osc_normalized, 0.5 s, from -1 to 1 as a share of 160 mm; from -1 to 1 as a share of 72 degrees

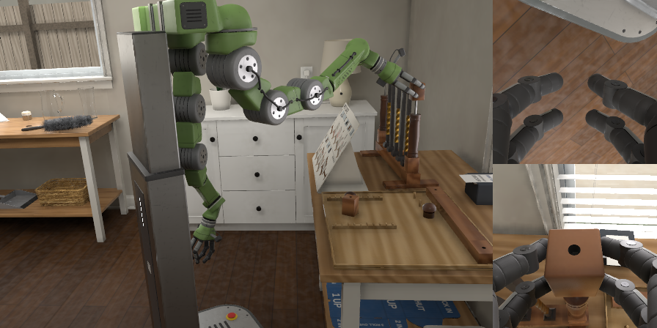R 815 -112 1130, 74 -37 -56, -45 -90 0, 35, tips 18 -25 145, 18 26 145, -18 25 146, -18 -26 146. L 75 288 459, -36 -2 -93, -88 -33 34, 20, tips 18 18 146, 18 -18 146, -18 -18 146, -18 18 146. Base. Camera -378 -1292 1402, 38 87 -31, 91 -42 -5

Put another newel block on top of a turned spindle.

[0.001, -0.002, -0.286, -0.001, 0.002, 0.000, 0.68, 0.000, 0.000, 0.000, 0.000, 0.000, 0.000, 0.000, 0.000, 0.000, 0.000, 0.000, 0.000, 0.000, 0.000, 0.000, 0.000, 0.000, 0.000, 0.68, 0.000, 0.000, 0.000, 0.000, 0.000, 0.000, 0.000, 0.000, 0.000, 0.000, 0.000, 0.000, 0.000, 0.000, 0.000]
